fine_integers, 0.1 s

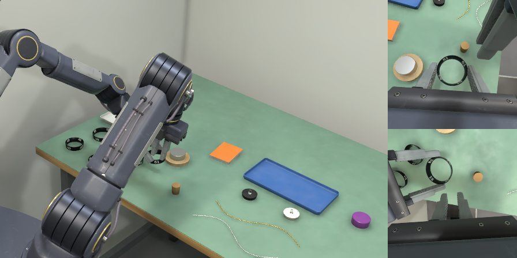R 549 -116 126, 0 17 -99, 0 -99 -17, 18. L 594 -78 86, 2 -68 -73, -100 -3 0, 58. Camera -703 -792 1090, 77 36 -53, 46 -88 8
54921,-11579,12584,-29713,11,-25,1830,59399,-7796,8630,18142,-17585,7138,5751

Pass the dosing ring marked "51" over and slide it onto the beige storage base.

52834,-11589,13193,-29713,-18,0,1831,61776,-8074,8658,19197,-16717,7545,4700
